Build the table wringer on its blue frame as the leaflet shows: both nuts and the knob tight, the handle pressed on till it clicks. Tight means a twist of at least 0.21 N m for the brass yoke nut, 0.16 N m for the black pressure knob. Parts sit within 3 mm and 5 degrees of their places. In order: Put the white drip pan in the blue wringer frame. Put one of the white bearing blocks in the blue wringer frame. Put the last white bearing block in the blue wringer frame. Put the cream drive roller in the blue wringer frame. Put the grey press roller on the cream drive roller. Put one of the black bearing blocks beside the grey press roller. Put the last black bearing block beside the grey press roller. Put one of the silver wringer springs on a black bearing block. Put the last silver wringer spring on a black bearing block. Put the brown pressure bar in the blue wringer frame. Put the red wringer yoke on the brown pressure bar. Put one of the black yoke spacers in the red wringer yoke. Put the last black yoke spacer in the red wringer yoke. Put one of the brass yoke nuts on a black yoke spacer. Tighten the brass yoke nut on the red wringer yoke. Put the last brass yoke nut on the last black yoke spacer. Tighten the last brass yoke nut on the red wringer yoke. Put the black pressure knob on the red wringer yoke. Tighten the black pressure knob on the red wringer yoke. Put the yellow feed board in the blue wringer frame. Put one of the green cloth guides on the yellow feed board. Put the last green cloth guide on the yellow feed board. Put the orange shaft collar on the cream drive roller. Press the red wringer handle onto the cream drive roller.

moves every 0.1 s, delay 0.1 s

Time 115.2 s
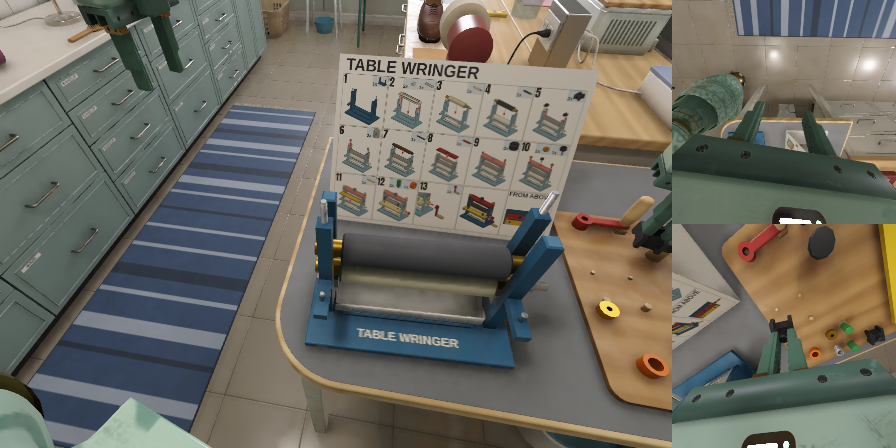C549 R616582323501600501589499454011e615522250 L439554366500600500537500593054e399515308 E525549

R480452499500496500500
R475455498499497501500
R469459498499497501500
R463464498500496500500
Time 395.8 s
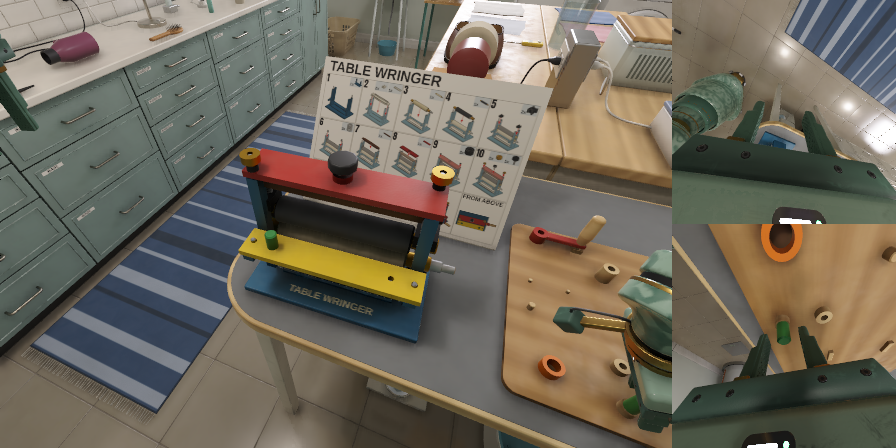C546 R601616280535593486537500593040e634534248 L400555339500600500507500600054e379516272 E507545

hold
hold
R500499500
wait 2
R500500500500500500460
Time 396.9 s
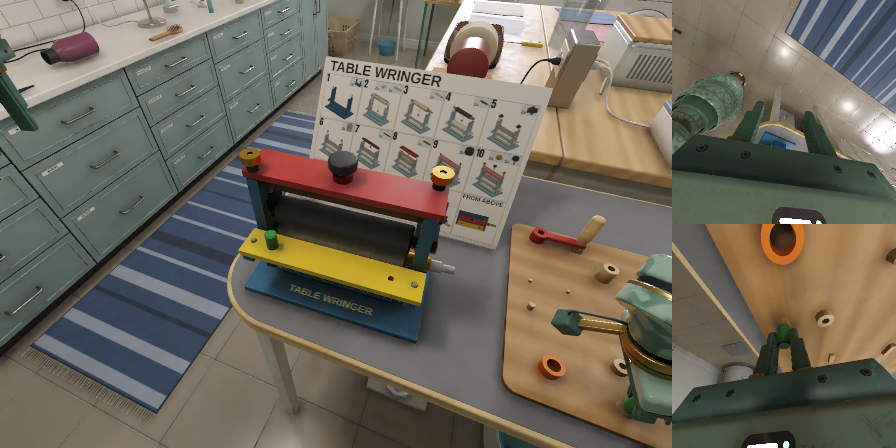C546 R601616280535593486537500593017e634534248 L400555339500600500507500600054e379516272 E507545

R500487500500497500500
R499474501500493500500
R493467504500487500500
R486466508499480500500
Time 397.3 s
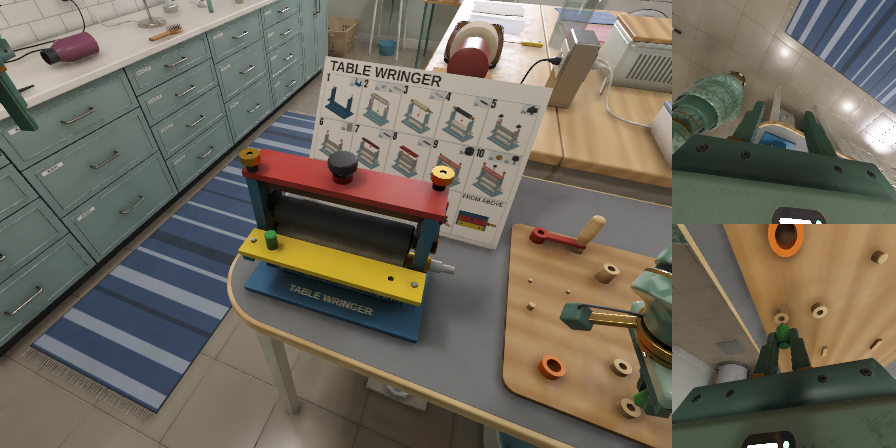C546 R600607281536593490526500597017e635530246 L400555339500600500507500600054e379516272 E507545

R473470514499475500500
R462475518500472500500
R456480520500471500500
R453484522500471500500
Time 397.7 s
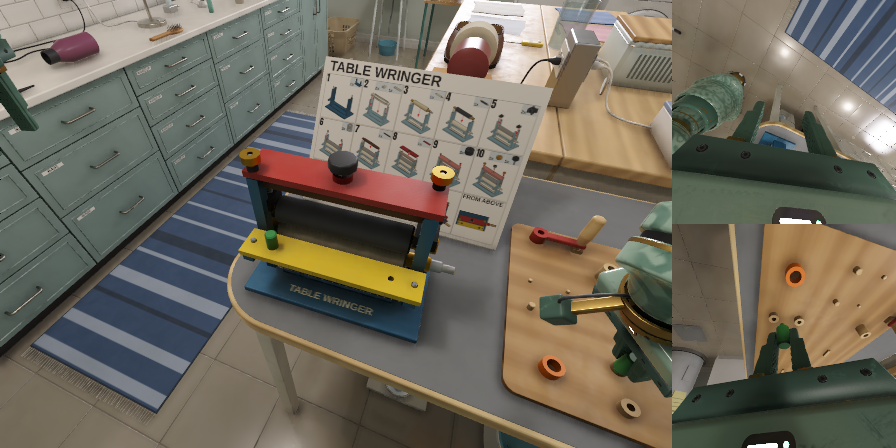C546 R585595288538593505485501599017e627521258 L400555339500600500507500600054e379516272 E507545

R452486522500471501500
R452486522500471501500
R451486522500470501500
R450486522500470501500
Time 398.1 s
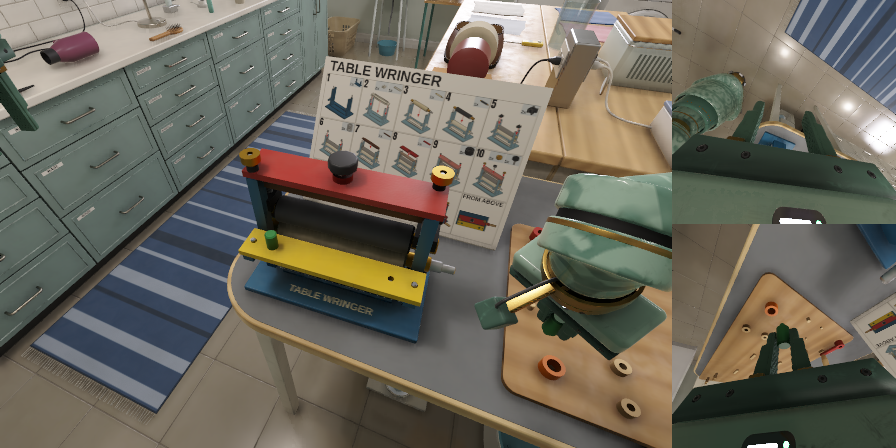C546 R564589298532592521443501582017e613514272 L400555339500600500507500600054e379516272 E507545

R451486521500471502500
R451486521500471502500
R450486521501470501500
R450486521501470501500
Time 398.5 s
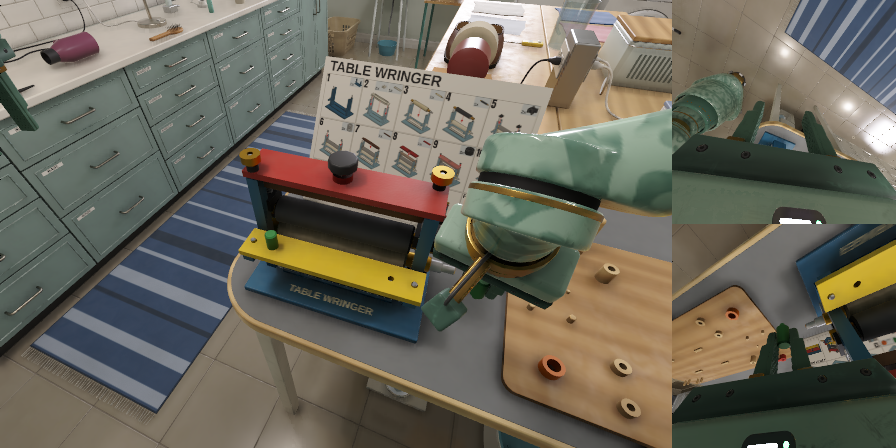C546 R542583307519593532413501549017e599509280 L400555339500600500507500600054e379516272 E507545

R453490520500472501500
R457497518500475501500
R469506512500481502500
R482513507501487502500
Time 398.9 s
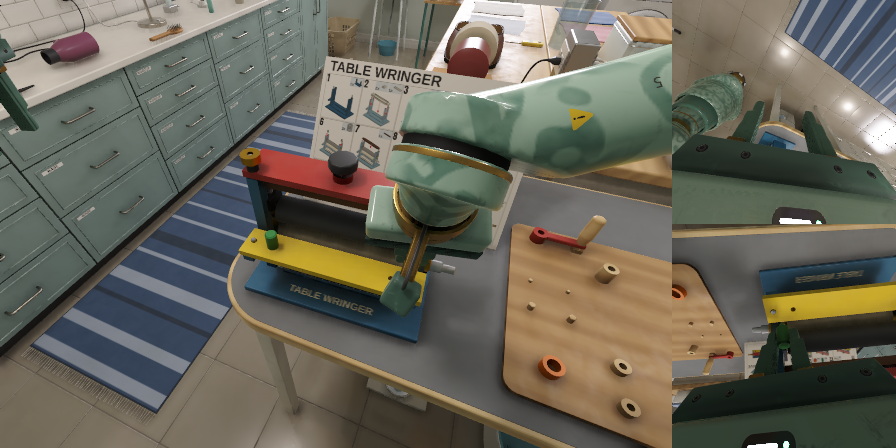C546 R524582315506593536401501514017e590510285 L400555339500600500507500600054e379516272 E507545

R493510503501493501500
hold
R500500500
hold
hold
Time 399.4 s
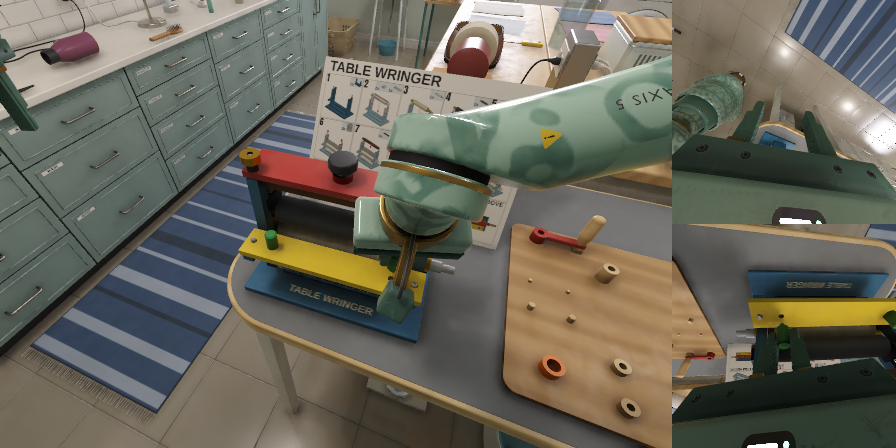C546 R522584316503593537400500508017e589512286 L400555339500600500507500600054e379516272 E507545

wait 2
R500500500
R501502501
R501504501
R501505500
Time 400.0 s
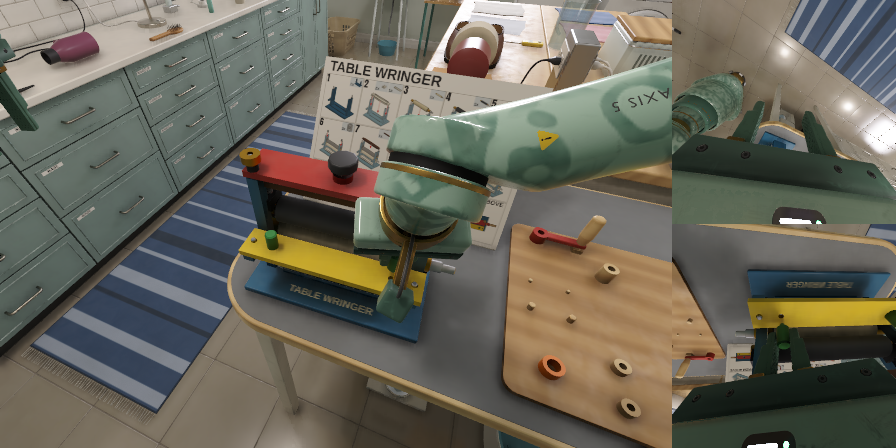C546 R522585316503593537400500508017e589512286 L400555339500600500507500600054e379516272 E507545

R500505499
R500504499
R500504500
R500505500
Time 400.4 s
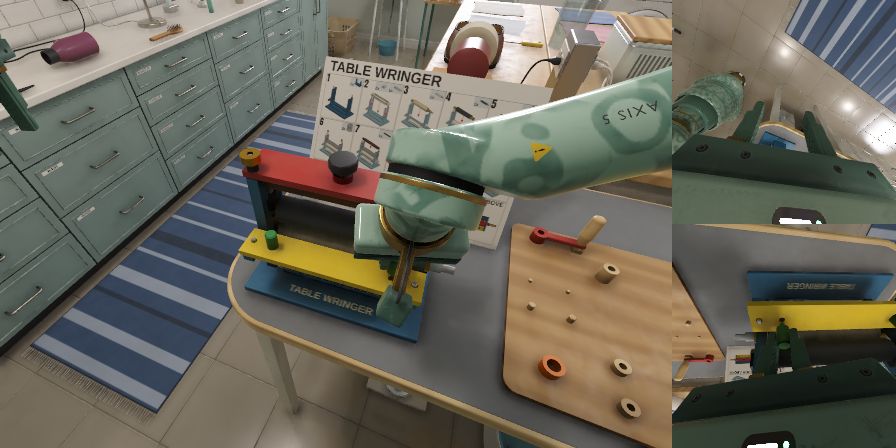C546 R522588316503593537400500508017e589514287 L400555339500600500507500600054e379516272 E507545

R500505499
R500504499
R500504499
R500505499
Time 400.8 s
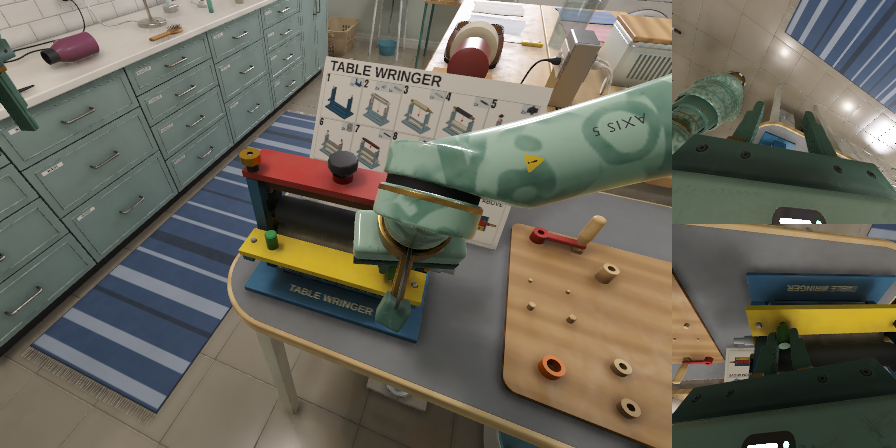C546 R522590316503593537400500508017e588515287 L400555339500600500507500600054e379516272 E507545

R500506500
R500505500
R500504500
R501505500
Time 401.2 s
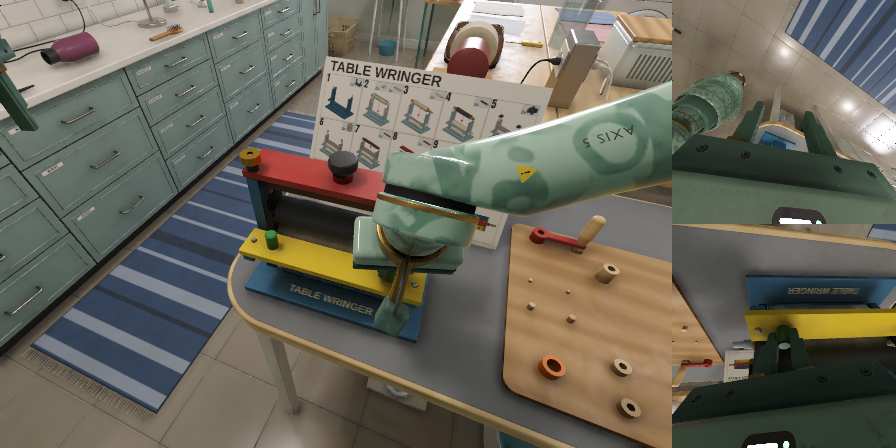C546 R522592316503593538400500508017e588516288 L400555339500600500507500600054e379516272 E507545

R501506500
R500500500500500500500
hold
hold
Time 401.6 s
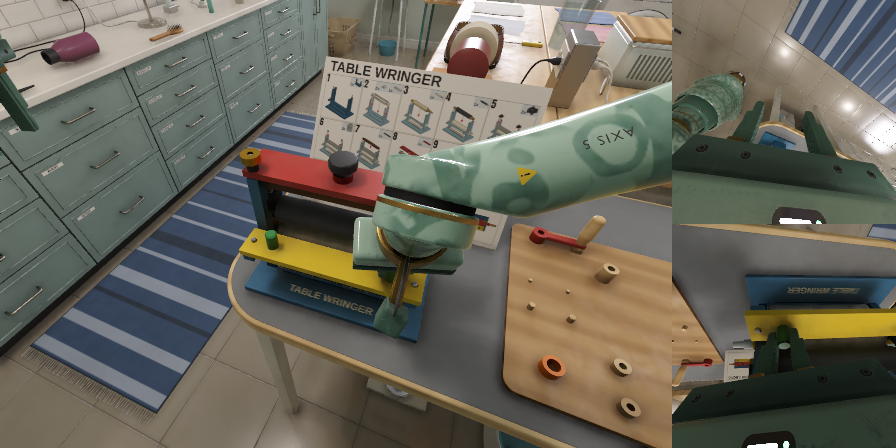C546 R522592316503593538400500508017e588516288 L400555339500600500507500600054e379516272 E507545

R501500500500500500500
hold
hold
R500500500500500500536
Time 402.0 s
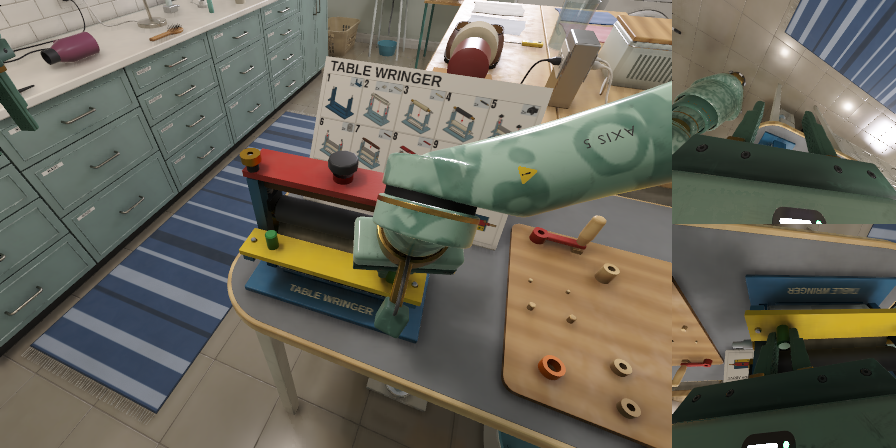C546 R522592316503593538400500508017e588516288 L400555339500600500507500600054e379516272 E507545

hold
hold
hold
R501499499
R500489496
